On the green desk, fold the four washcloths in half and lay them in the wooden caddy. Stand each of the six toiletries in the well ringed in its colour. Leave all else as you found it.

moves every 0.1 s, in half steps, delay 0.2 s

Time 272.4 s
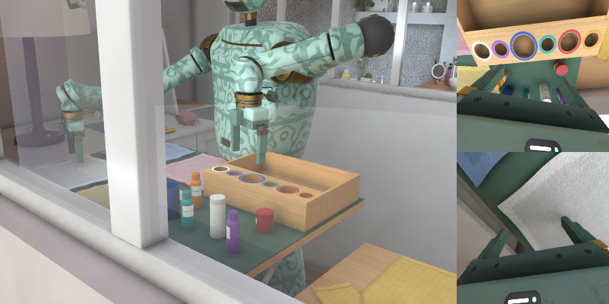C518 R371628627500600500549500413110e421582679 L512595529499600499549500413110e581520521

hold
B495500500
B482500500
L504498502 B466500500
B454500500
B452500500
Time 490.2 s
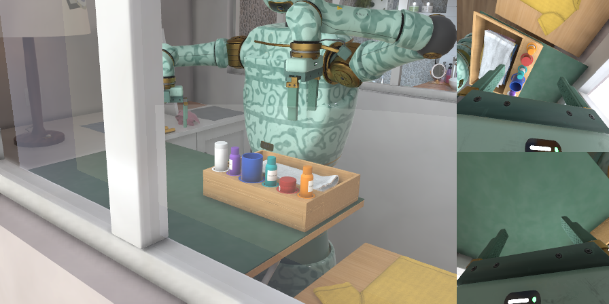C518 R449599618500600500600500509110e433551688 L543563512500600500450500413108e614520516

done
